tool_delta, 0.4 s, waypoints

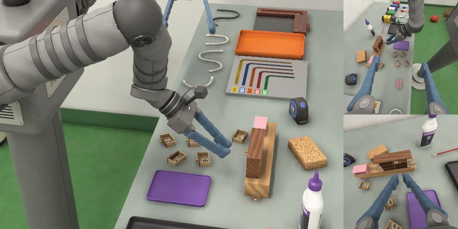R 105 885 1147, 73 67 -15, -20 0 -98, 13. L 21 691 1427, -6 63 -78, -98 11 16, 124. Camera 982, -2 56 83, 100 3 0

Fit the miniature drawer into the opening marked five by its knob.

R506501506500497500496 L500500500
